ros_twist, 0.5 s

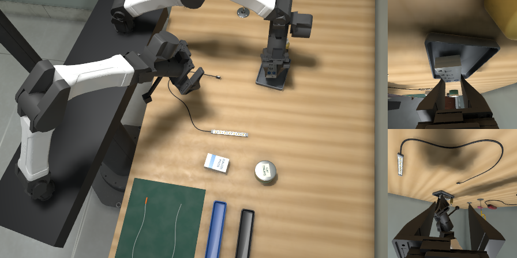R 355 160 127, 52 53 -67, -72 69 0, 75. L 584 306 29, 15 -60 -79, 97 25 -1, 34. Camera 609 -343 1096, -18 33 -93, 94 33 -7

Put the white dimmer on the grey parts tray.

right_twist: {linear: {x: 0.000, y: 0.000, z: 0.000}, angular: {x: 0.00, y: 0.00, z: 0.00}}
right_gripper: {position: 0.075}
left_twist: {linear: {x: 0.007, y: 0.000, z: -0.021}, angular: {x: 0.01, y: -0.02, z: 0.01}}
left_gripper: {position: 0.024}
